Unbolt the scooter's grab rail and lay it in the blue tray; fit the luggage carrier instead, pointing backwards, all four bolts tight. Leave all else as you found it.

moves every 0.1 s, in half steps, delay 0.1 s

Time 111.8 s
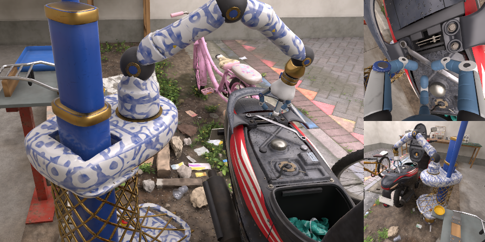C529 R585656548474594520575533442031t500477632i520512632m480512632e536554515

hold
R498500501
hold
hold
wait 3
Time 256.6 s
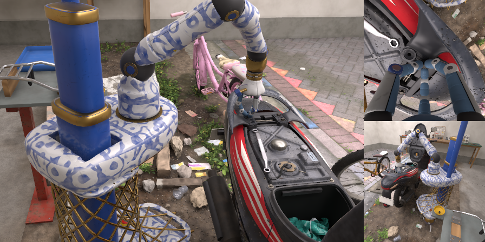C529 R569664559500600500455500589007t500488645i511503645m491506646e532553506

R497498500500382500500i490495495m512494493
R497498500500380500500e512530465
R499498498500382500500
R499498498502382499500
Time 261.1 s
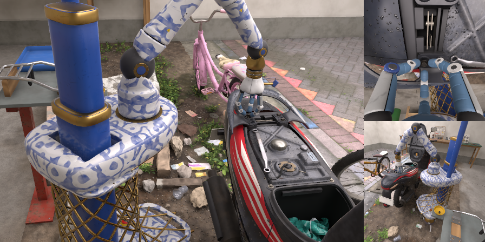C529 R569662559500600500446500416021t500481646i516509646m484509646e518539544

R500508500500558500500
R499506498t500503500i497498500m503498500
R499504498500502500500i496498500m504498500
Rt500504500i496498500
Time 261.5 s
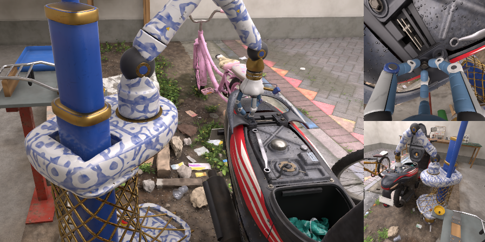C529 R569663559500600500419500442019t500483646i515509647m485509646e518540546

Rt500504500i496497500m504498500
Ri497498500m504498500
Rt500499500i499499499m501500500
Rt500503498i495497497m504497497
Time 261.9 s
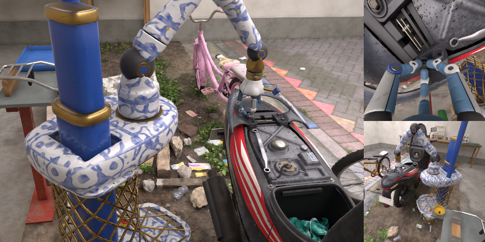C529 R569663559500600500419500442011t500485646i511507646m489507646e518540546

Rt500507496i491495494m508495494
R500500500500486500500m508495495
R500498500500440500500
R500498500500400500500
R500498500500384500500t500507497i492494495m509496495
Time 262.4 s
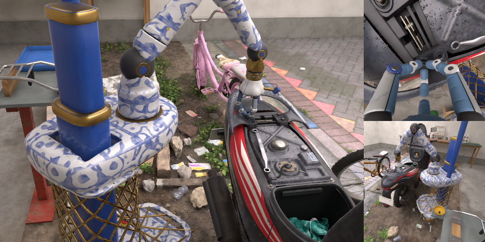C529 R569664559500600500440500420009t500486645i510507645m489506645e519540543

R500498500502382499500t500508497i491493495m510495495
R500498500503380500500t500509496i489492494m511494494
R498498501501380502500
R498498501500380500500i488493493
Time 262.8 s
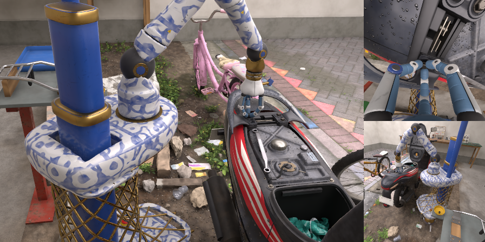C529 R569663559500600500524500403008t500487646i510506646m490506645e521540537

R498498501500382500500m510493494e514504458
R500498500501382502500
R500498500501382502500
R498498501501382502500
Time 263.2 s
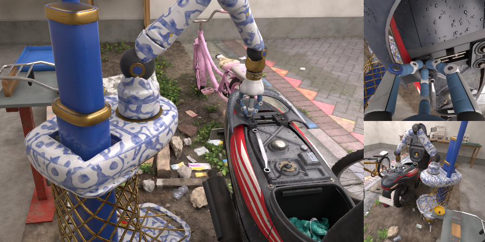C529 R569663559500600500591500459008t500488645i510506646m490506645e524541528

R497498500501382502500
R499498498501382502500
R497498500500382500500e514516458
R497498500500382500500
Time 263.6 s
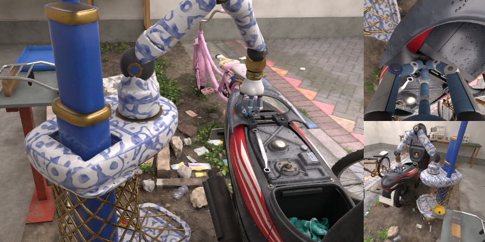C529 R569663559500600500589500546008t500488645i510506646m490506646e527544520

R499498498501382502500
R499498498501382502500
R499498498500384500500
R499498498500380500500e513524460
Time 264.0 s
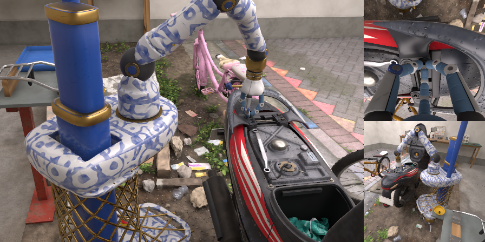C529 R569663559500600500520500598008t500488645i510506646m490506646e530548513

R499498498500380500500
R499498498502382499500
R500498500500380500500e513528463
R500496500500380500500
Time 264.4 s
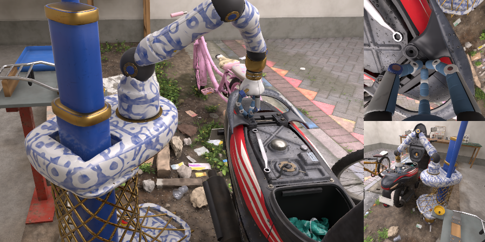C529 R569663559500600500436500577008t500488645i510506646m490506646e533554504

R500498500500382500500
R500498500500382500500e511532467
R500496500500394500500
R500498500502440499500
